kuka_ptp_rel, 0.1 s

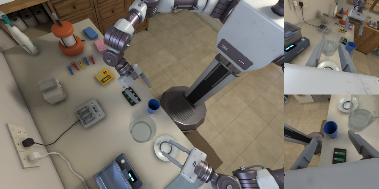R joints 95 32 -105 63 -62 55 25, 575 -123 138, -22 71 -67, 95 31 1, 98. L joints 86 48 -115 78 14 39 83, 653 132 173, 31 -93 -21, -95 -32 0, 44. Torso joints 773. Camera 789 78 760, -30 -29 -91, -80 59 7

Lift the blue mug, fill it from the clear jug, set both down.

R: PTP_REL {A1 -0.51, A2 0.07, A3 0.07, A4 0.11, A5 0.17, A6 -0.33, A7 0.03}
L: PTP_REL {A1 -1.78, A2 -0.98, A3 1.44, A4 -2.54, A5 1.39, A6 3.03, A7 0.45}
